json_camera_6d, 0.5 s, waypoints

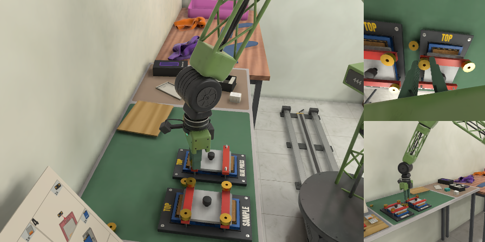R 36 123 877, -1 82 57, -22 -55 80, 24. Base. Camera 1470, 0 -82 -57
{"arm": {"position": [0.036, 0.123, 0.877], "rotation": [-0.976, 0.118, -0.181, -0.216, -0.553, 0.805], "gripper": 0.024}, "base": [0.000, 0.000, 0.000]}

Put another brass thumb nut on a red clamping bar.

{"arm": {"position": [0.036, 0.126, 0.879], "rotation": [-0.998, 0.034, -0.060, -0.069, -0.566, 0.822], "gripper": 0.019}, "base": [0.000, 0.000, 0.000]}
